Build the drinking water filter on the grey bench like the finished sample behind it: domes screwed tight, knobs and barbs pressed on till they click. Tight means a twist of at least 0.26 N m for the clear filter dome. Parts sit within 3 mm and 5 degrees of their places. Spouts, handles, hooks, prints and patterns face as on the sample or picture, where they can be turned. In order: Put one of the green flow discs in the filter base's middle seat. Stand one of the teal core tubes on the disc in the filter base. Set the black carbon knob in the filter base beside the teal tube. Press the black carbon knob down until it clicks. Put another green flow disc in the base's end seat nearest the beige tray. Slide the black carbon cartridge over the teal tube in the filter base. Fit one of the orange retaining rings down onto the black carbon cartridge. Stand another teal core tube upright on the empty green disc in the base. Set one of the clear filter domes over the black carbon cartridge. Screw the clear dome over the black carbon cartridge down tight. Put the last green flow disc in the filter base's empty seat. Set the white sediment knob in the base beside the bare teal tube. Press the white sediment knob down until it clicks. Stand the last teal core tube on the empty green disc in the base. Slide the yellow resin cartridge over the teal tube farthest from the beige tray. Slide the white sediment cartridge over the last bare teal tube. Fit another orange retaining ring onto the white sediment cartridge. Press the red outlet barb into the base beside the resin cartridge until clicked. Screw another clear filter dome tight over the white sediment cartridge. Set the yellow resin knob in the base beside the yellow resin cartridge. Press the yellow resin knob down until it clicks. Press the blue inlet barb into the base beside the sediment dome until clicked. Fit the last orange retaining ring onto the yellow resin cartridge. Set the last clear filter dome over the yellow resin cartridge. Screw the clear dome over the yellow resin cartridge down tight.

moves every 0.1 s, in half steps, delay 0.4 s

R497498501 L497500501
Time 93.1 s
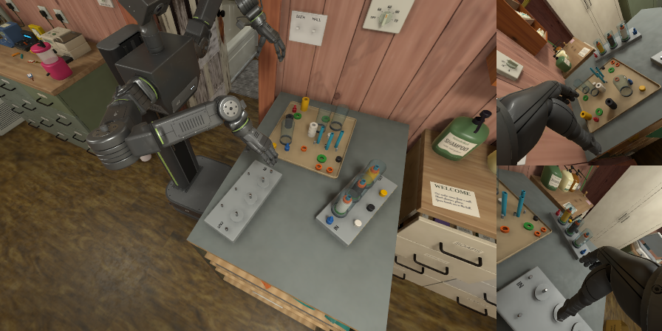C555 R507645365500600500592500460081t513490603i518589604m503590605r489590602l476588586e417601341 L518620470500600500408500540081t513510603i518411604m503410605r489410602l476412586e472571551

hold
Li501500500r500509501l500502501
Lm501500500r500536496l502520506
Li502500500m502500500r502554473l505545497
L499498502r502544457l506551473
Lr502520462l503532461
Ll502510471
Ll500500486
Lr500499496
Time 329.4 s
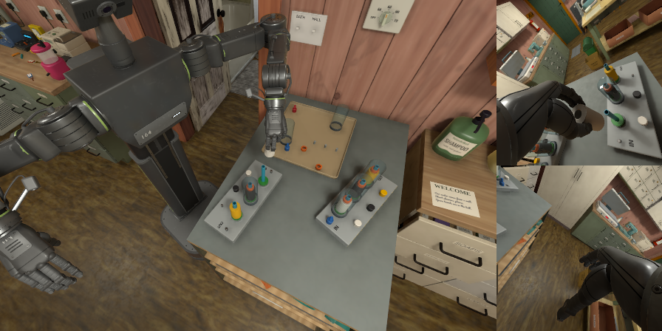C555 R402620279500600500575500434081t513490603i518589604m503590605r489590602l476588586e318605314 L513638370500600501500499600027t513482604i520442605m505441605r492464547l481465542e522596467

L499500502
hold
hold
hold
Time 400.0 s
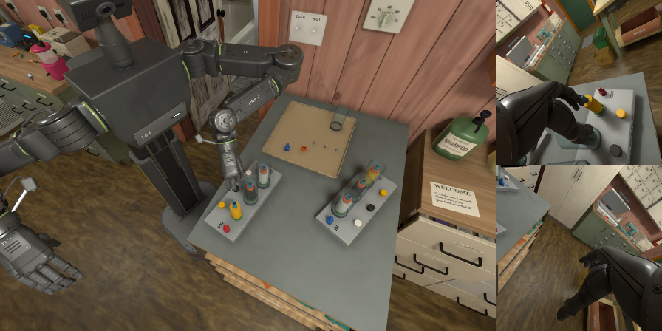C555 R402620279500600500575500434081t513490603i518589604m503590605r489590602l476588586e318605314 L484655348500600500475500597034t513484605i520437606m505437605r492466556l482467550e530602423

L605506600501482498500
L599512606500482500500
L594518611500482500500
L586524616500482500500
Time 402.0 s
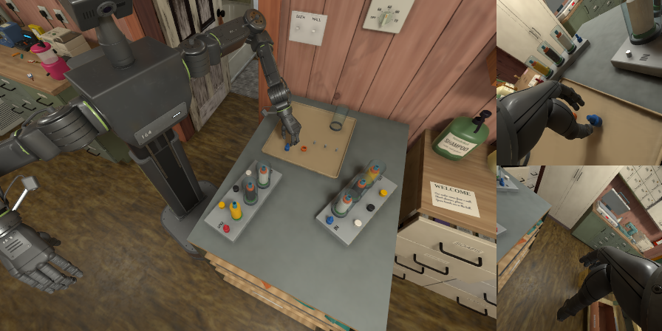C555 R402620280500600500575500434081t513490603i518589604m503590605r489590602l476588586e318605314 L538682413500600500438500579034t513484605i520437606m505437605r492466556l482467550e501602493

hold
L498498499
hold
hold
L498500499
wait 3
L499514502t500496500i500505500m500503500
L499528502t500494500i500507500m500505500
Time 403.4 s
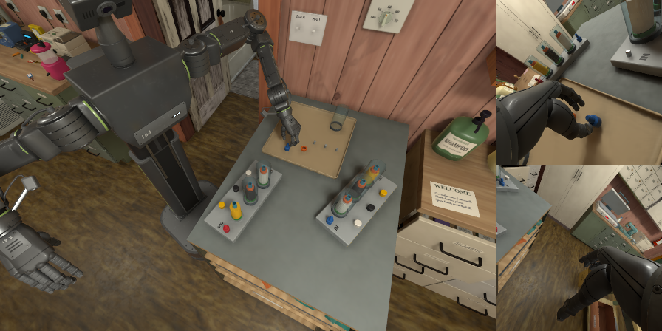C555 R402620280500600500575500434081t513490603i518589604m503590605r489590602l476588586e318605314 L538684413500600500438500579031t513483605i520440606m505439605r492466556l482467550e502602492

Lt500495500i500507500m500505500
L497500501t500495500i500507500m500506500
Lt500495500i500507499m500506500
Lt500494500m500506500
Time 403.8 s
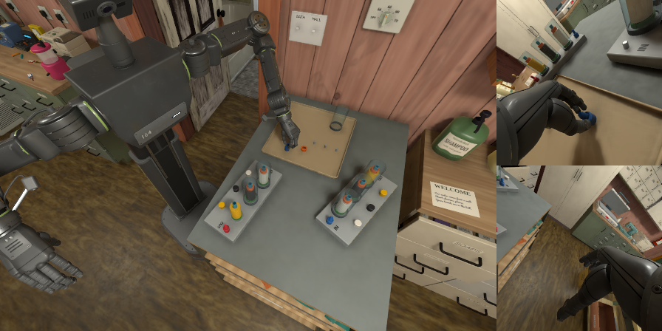C555 R402620280500600500575500434081t513490603i518589604m503590605r489590602l476588586e318605314 L538689413500600500438500579016t513476605i520448606m505445605r492466556l482467550e504603490

Lt500496499m500501499
Lt501491497i499504499m500503498r500500499l500500499
Lt501487495i498506498m499505497r500500497l501500498
Lt501486495i498507497m499507497
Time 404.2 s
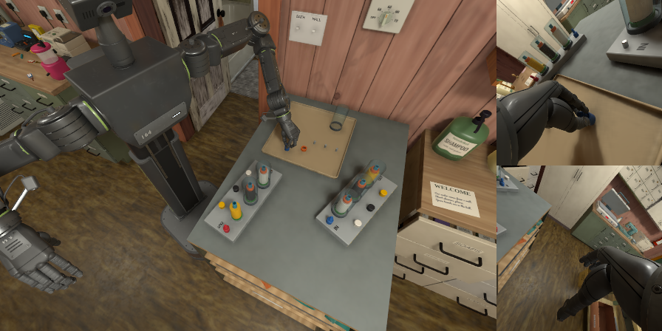C555 R402620280500600500575500434081t513490603i518589604m503590605r489590602l476588586e318605314 L538689413500600500438500579006t513472605i520455606m505451606r492466556l482467550e504603490

L498488499i498508497m499508496l501499498
L494468494498498499500r500500498l501500498
L485450474498494499500i498505498m500509496r500500498l500500498
L469440448500490500500t501490496i499502499m500508496r500500498l500500498
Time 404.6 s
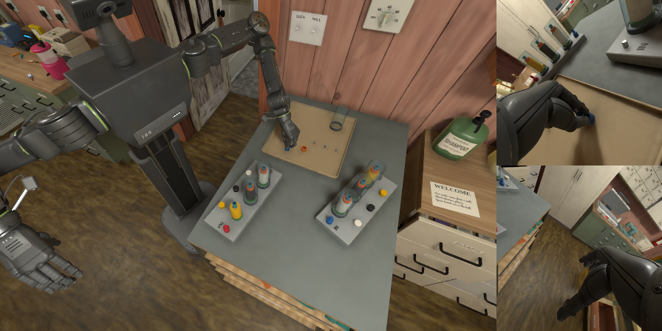C555 R402620280500600500575500434081t513490603i518589604m503590605r489590602l476588586e318605314 L538689413500600500438500579003t513469605i520457606m505451606r492466554l482467548e504603490

L454442422500488500500t501491498i499501500m500506498r500500498l500500498
L444448404500486500500t501491497r500500498
L440454395500486500500t501490497i499503499m500508497r500500498l500499498
L439458392500486500500t501489496i498505498m500508496r500499498l500499499
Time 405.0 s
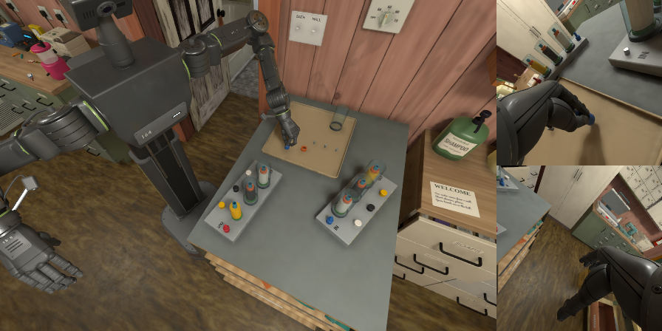C555 R402620280500600500575500434081t513490603i518589604m503590605r489590602l476588586e318605314 L537684411500600500437500577001t513469604i520460605m505451606r492466551l483467546e503602491

L438466394500486500500e579502394
L440478400498488499500l500499499e574502379
L450498418498490499500t500488496i499503499m500508496r499499499
L465520446
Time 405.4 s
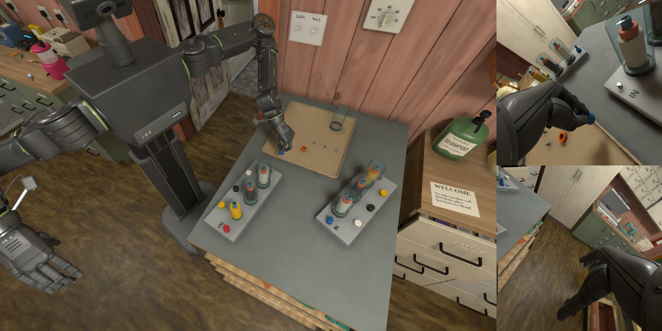C555 R402620280500600500575500434081t513490603i518589604m503590605r489590602l476588586e318605314 L528676396500600501431500572001t513468604i520459605m505451606r492466549l482467544e510603484

L482526472499496502500
L491522492
hold
hold
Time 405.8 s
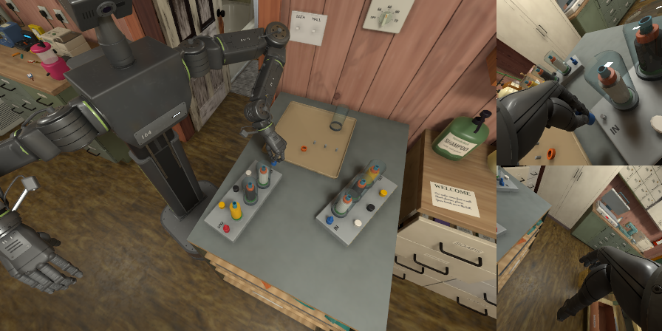C555 R402620279500600500575500434081t513490603i518589604m503590605r489590602l476588586e318605314 L520673380500600500426500568001t513468604i520459605m505451606r492465548l482465543e522603466

hold
hold
L496500502499500490500
L492502502497500482500
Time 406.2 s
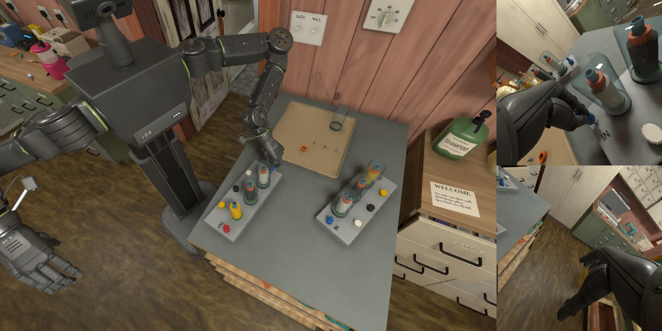C555 R402620280500600500575500434081t513490603i518589604m503590605r489590602l476588586e318605314 L518677378500600500425500567001t513468604i520459605m505451606r491465548l482465543e525605460

L492504502497500482500
L493506503
L496506502
L499508502
L499514502
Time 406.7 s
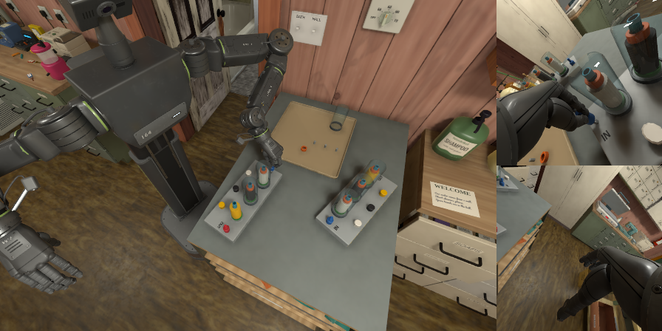C555 R402620279500600500575500434081t513490603i518589604m503590605r489590602l476588586e318605314 L518677378505600499426504567001t513468604i520459605m505451606r491465548l482465543e525606460

L499518502i499502499m500510495r500499499
L499516502
hold
hold
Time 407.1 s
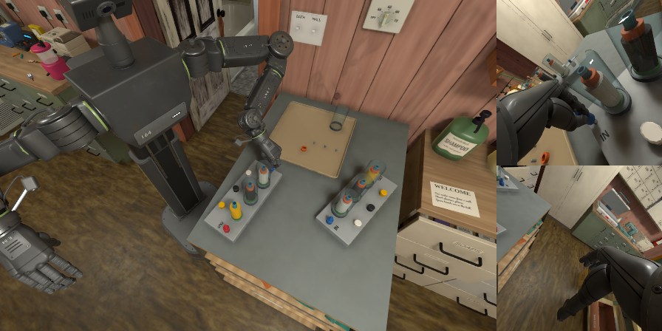C555 R402620279500600500575500434081t513490603i518589604m503590605r489590602l476588586e318605314 L517678378508600499426507567001t513468604i520459605m505451606r491465548l482465543e525608459

Li500499500
hold
hold
hold
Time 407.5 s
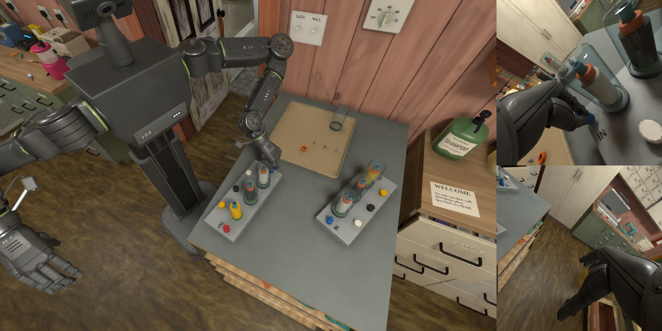C555 R402620279500600500575500434081t513490603i518589604m503590605r489590602l476588586e318605314 L517681378508600499426507567000t512469605i519461605m506451605r491464547l482465543e525609458

hold
L498500503
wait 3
L499508502
L499518502
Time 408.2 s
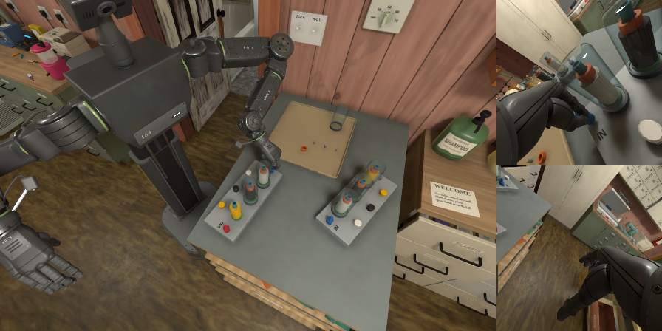C555 R402620279500600500575500434081t513490603i518589604m503590605r489590602l476588586e318605314 L517681378508600499426507567001t512469605i519461605m506451605r491464547l482465543e525609458

L498528503
L500528504
L499522506
L500522507t502488496i499505498m499508498
